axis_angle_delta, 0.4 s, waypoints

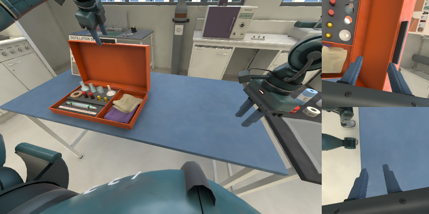R 405 -189 178, -3 14 -99, 97 23 0, 31. L 605 421 342, 44 23 -87, 89 -2 45, 52. Base. Head 14 44. Camera 109 20 459, 70 17 -69, 24 -97 0

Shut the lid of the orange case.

right position: 0.0 0.0 0.0
left position: 4.3 2.1 2.3; rotation: 0.22 -0.96 0.17 4.9; gripper: 4.9
base: 0.0 0.0 0.0
head: -0.1 0.0
